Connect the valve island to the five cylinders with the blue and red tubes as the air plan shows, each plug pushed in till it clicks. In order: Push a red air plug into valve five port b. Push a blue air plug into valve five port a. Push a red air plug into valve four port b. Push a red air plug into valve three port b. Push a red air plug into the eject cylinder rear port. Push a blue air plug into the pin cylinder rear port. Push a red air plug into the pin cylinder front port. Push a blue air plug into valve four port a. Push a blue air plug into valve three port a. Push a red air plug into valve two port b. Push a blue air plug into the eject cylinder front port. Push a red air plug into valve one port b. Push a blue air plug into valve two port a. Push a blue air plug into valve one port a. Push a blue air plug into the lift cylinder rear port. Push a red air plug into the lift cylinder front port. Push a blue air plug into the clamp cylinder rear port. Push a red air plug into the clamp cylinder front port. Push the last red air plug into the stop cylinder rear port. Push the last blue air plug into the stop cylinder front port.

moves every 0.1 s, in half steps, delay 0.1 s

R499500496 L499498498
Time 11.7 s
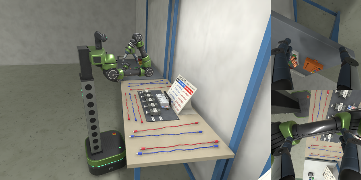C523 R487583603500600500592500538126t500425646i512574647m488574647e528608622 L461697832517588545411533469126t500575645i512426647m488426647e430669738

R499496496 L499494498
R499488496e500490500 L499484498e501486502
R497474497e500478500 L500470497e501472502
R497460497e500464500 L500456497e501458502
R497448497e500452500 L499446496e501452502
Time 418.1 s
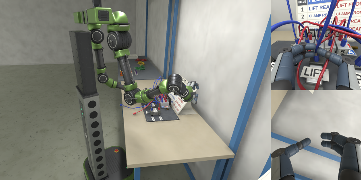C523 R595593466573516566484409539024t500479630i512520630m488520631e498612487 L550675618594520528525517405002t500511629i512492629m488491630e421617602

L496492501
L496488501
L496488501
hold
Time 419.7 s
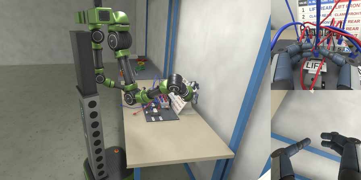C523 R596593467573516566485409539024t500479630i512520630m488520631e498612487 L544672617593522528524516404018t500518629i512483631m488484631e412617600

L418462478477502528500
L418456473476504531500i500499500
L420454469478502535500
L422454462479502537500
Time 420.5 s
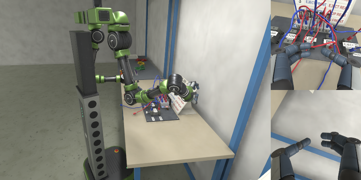C523 R596593467573516566484409539024t500479630i512520630m488520631e498612487 L516659604576563515520499402024t500521630i512480631m488481631e387612594

L454492429484496543500
L462504422484496543500
L469514418484496543500
L478522416484494543500
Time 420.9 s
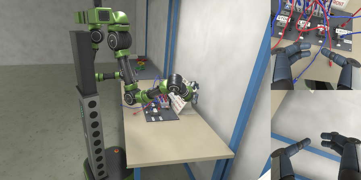C523 R596593467573516566484409539024t500479630i512520630m488520631e498612487 L507657591557582509523495403024t500521630i512480631m488481631e385612600

L484530417487492543500
L492538423488490544500
L497546432491490545500
L503556445491488545500
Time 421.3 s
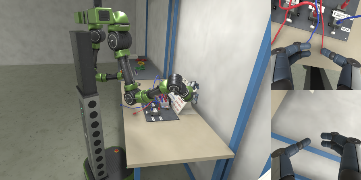C523 R596593467573516566485409540024t500479630i512520630m488520631e498612487 L504663576533594504529494404024t500521630i512480631m488481631e395615605

L506562458493488543500
L506564474494488539500
L506558482495490534500
L505546490497490527500
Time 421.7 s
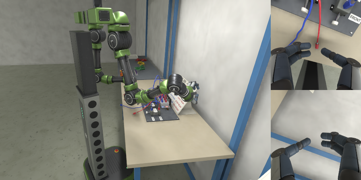C523 R596593467573516566485409540024t500479630i512520630m488520631e498612487 L504674568506600502537499407024t500521630i512480631m488481631e410617603

L502532496497494518500
L499518498498496510500
hold
hold
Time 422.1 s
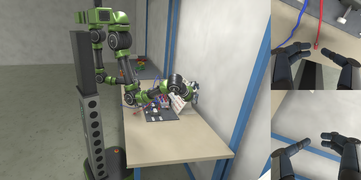C523 R596593467573516566485409539024t500479630i512520630m488520631e498612487 L505681567493600500541503409024t500521630i512480631m488481631e417617601

L498498501500500500500
hold
hold
L499518498505502490500t500496500i500504500m500503500
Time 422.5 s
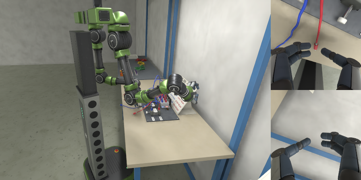C523 R596593467573516566485409539024t500479630i512520630m488520631e498612487 L505681567492600500541503409024t500521630i512480631m488481631e418617601

L497536497510502478500t500498499i500502499m500502499
L493548495514504470500t500497500i500503500m500503500
L493548498514504470500t500497499i500502499m500502499
L494548500509502479500t500500501i500500501m500500501
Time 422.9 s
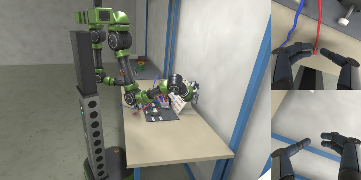C523 R596593467573516566485409539024t500479630i512520630m488520631e498612487 L505687566504600506540504409018t500518629i512483630m488483631e414617602

L497544500t500498499i500502499m500502499
L498532501t500497500i500503500m500503500
L500518500t500495500i500505500m500505500
hold
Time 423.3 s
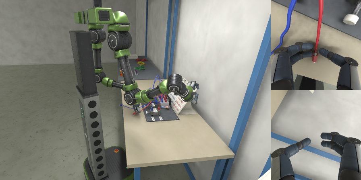C523 R596593467573516566485409539024t500479630i512520630m488520631e498612487 L505694566511599509540504408013t500515629i512485630m488485630e412617603

L497502500t500496500i500505500m500505500
Lt500495500i500505500m500505500
Lt500495500i500505500m500505500
Lt500495500i500505500m500499500
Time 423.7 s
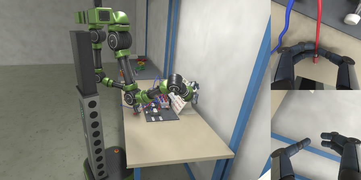C523 R596593467573516566485409539024t500479630i512520630m488520631e498612487 L505695566511599508540503408004t500511630i512490631m488490631e412617603

Lt500499499i500506499
Li500504499m500499499
L498498501t500496497i500503498m500505498
L497488500t500492496i500504497m500507498
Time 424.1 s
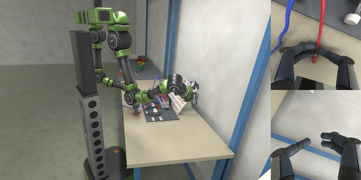C523 R596593467573516566485409539024t500479630i512520630m488520631e498612487 L505695566511599508540503408004t500511630i512492632m488488631e412617603

L497474500t500493496i500503497m500506498
L497454500t500495497i500503498m500504498
L498444501
L498456501t500495497
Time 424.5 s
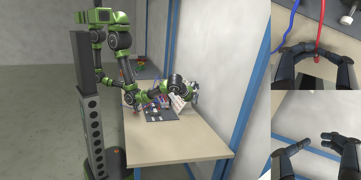C523 R596593467573516566485409539024t500479630i512520630m488520631e498612487 L505690566511599508540503408002t500510630i512491631m488491631e411617603

L497476503
Li500504498
Lt500494497
hold
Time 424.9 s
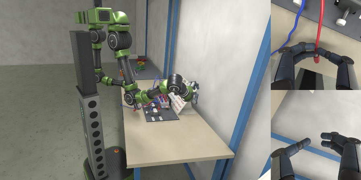C523 R596593467573516566485409539024t500479630i512520630m488520631e498612487 L505685566511599508540503408002t500510630i512491631m488491631e410617604

L497500500
Lm500504498
L498484501500502494500t500492495i500507497m500506497
L499462508504506486500t500491494i500507496
L499440511506508479500
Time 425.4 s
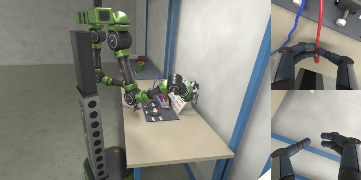C523 R596593467573516566485409539024t500479630i512520630m488520631e498612487 L505685566512599508540503408002t500510630i512491631m488491631e410617604

L499428514509510474500t500490494m500506497
L499424514511512470500i500508496
L499426514511512470500m500507497
L500430516511512470500
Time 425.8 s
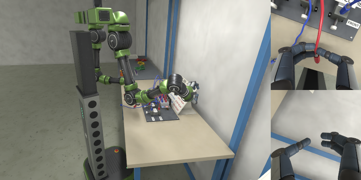C523 R596593467573516566484409539024t500479630i512520630m488520631e498612487 L506673568527596512535502406001t500510630i512491631m488491630e403616606

L500436516511512470500t500490493m500507496
L504438517511512467500
L505442522512512465500t500489493
L509444529511512464500m500507496
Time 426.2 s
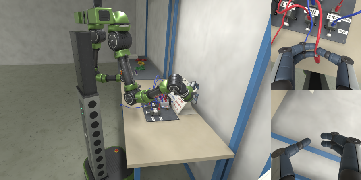C523 R596593467573516566485409539024t500479630i512520630m488520631e498612487 L507661571546588515528502404001t500510630i512491631m488492630e395614609

L513448536511514464500i500509495
L518454545513514463500m500508496
L522464553513514463500t500489492
L523470554513514463500
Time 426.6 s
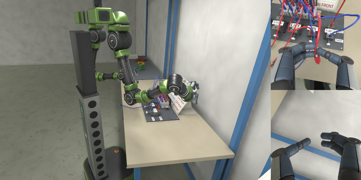C523 R596593467573516566484409539024t500479630i512520630m488520631e498612487 L510651577565574516520504402001t500509630i512491630m488492630e388612610

L526476554513514463500t500488492
L524480553512512465500
L527480553512512465500i500509495m500509495
L527480553511512467500
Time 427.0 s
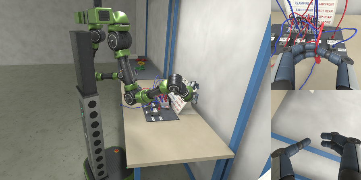C523 R596593467573516566485409539024t500479630i512520630m488520631e498612487 L515646586581557515513507401001t500509629i512492630m488492630e382610605

L529482555511512467500
L534486558512512465500
L541492563513514463500i500509495
L548506562513514463500
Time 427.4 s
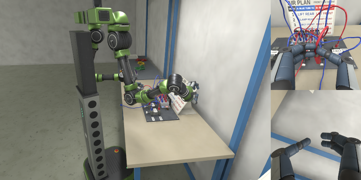C523 R596593467573516566485409539024t500479630i512520630m488520631e498612487 L521643596592538511507512401000t500509629i512492630m488492630e383611597

L554526559513514463500
L550552549511512470500
L537576537509508477500
L521584521505504485500
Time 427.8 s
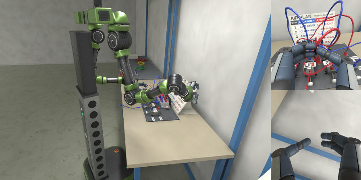C523 R596593467573516566485409539024t500479630i512520630m488520631e498612487 L530647606599517505502518402000t500509629i512492630m488492630e395614594

L509578511t500488492
L501560504
L496542501
L496526501
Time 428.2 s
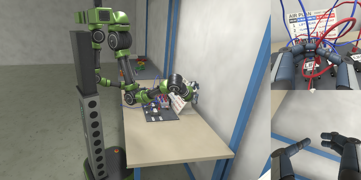C523 R596593467573517566485409540024t500479630i512520630m488520631e498612487 L534660609599509503501520402000t500509629i512492629m488492630e404616596

L497516500
hold
hold
hold
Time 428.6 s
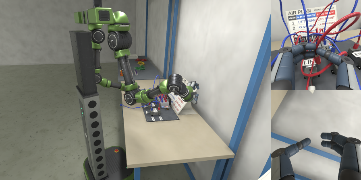C523 R596593467573516566485409539024t500479630i512520630m488520631e498612487 L534664609599510503501520402000t500509629i512492629m488492630e406616597

L496514501512500495500
L494528502520500493500
L494532508519500491500
L496524514
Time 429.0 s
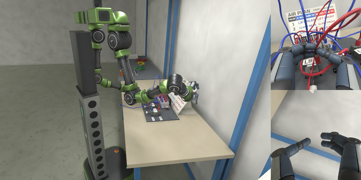C523 R596593467573516566485409539024t500479630i512520630m488520631e498612487 L533667609600507504502528404000t500509629i512492629m488492630e406617597

L495514522
L494506529
L493502535
L493500538
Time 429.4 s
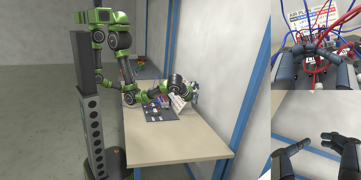C523 R596593467573516566485409539024t500479630i512520630m488520631e498612487 L533670613600505504502530405000t500509629i512493629m488492630e409617598

L493500538
L493498535500500500500
L494498524
L498498510
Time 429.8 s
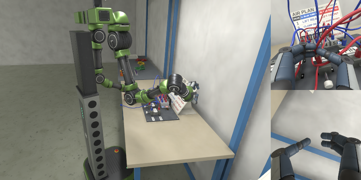C523 R596593467573516566485409539024t500479630i512520630m488520631e498612487 L532670619600505504502530405000t500509629i512493629m488492630e411617598

L499494496
L500492482
L500490476
L500492476
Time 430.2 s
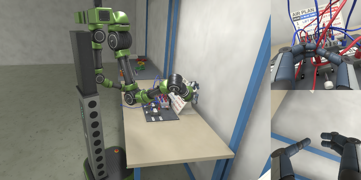C523 R596593467573516566485409539024t500479630i512520630m488520631e498612487 L532669618600505504502530405000t500509629i512493629m488492630e411617598

L498494483
hold
hold
hold
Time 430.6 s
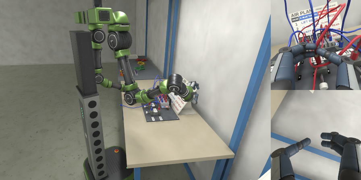C523 R596593467573516566485409539024t500479630i512520630m488520631e498612487 L532668615600505504502530405000t500509629i512493629m488492630e409617597

hold
hold
L497502500501500502500
L497506500505500503500
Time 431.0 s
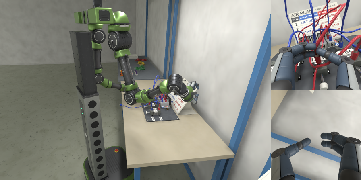C523 R596593467573516566485409539024t500479630i512520630m488520631e498612487 L532668615600505504502530405000t500509629i512493629m488492630e409617597

L495504510
L494502521
L493500532
L494502536
